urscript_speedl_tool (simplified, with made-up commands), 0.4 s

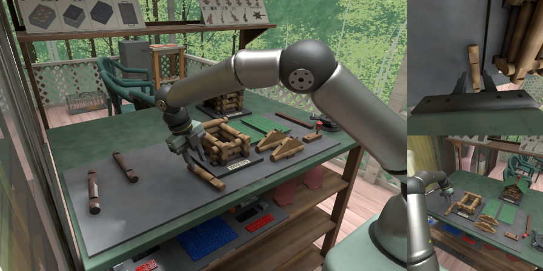R -20 434 690, 33 94 5, 72 -29 62, 34. Camera 504, 0 44 90, 100 0 0

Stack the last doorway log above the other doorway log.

speedl(in_tool([0.016, -0.001, 0.080, -0.01, 0.02, 0.01]), a=5)
rq_move(176)
